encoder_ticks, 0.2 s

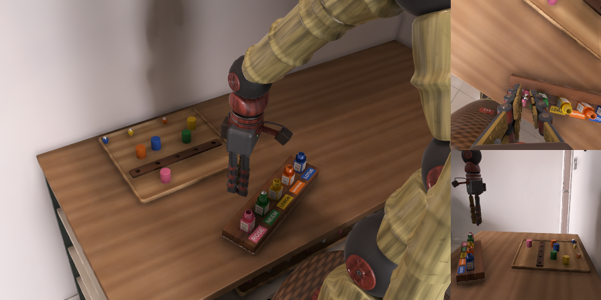R joints 17 -14 36 118 0 38 -37, 388 -107 156, 2 0 -100, 34 -94 1, 14. Torso joints 185. Base. Camera -36 504 878, 47 -61 -65, -77 -63 4
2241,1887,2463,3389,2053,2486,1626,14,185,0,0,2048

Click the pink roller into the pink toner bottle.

2247,1857,2475,3433,2050,2468,1621,9,185,0,0,2048
